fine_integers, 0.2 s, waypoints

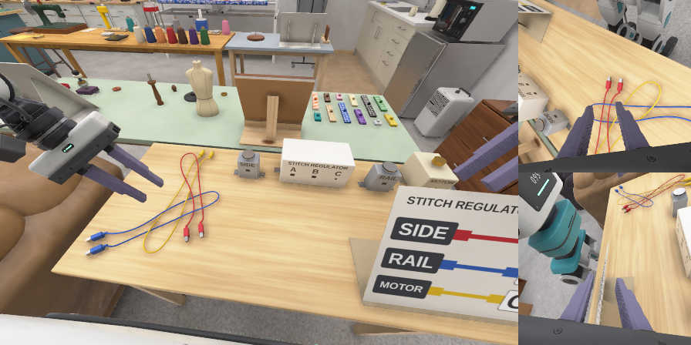R 389 -337 1111, -39 63 -67, 86 -1 -50, 39. L 373 283 1010, 6 -48 -88, -61 68 -41, 40. Base. Head 6 48. Camera 148 9 1346, 66 7 -74, 11 -99 0
38867,-33656,111078,-17959,-14614,-1365,3947,37262,28300,101004,9651,-27838,7418,3977,0,0,0,1058,8393

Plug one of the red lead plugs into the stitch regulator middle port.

38889,-33693,111039,-17955,-14605,-1366,3947,36735,24300,100284,8621,-27645,7063,3977,-19,0,-2,1058,8391
